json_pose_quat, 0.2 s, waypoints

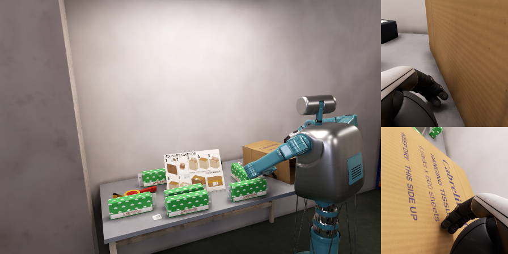R 483 -371 972, 20 -8 -98, 73 68 9, 69, tips 17 5 124, 20 88 125, 4 90 125. L 464 -66 793, -1 -69 -72, -100 -2 3, 70, tips 15 -4 124, 21 -89 125, 4 -89 125. Base. Camera -696 1517 1607, 79 -57 -21, -59 -80 -5
{"right": {"position": [0.483, -0.371, 0.972], "rotation": [0.105, 0.403, 0.909, 0.005], "gripper": 0.069, "thumb": [0.017, 0.005, 0.124], "index": [0.020, 0.088, 0.125], "middle": [0.004, 0.090, 0.125]}, "left": {"position": [0.464, -0.066, 0.793], "rotation": [0.271, 0.665, -0.647, 0.256], "gripper": 0.070, "thumb": [0.015, -0.004, 0.124], "index": [0.021, -0.089, 0.125], "middle": [0.004, -0.089, 0.125]}, "base": [0.000, 0.000, 0.000]}

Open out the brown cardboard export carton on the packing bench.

{"right": {"position": [0.482, -0.372, 0.965], "rotation": [0.100, 0.403, 0.910, -0.002], "gripper": 0.067, "thumb": [0.018, 0.005, 0.125], "index": [0.022, 0.085, 0.125]}, "left": {"position": [0.466, -0.064, 0.793], "rotation": [0.270, 0.667, -0.646, 0.256], "index": [0.022, -0.090, 0.125]}}
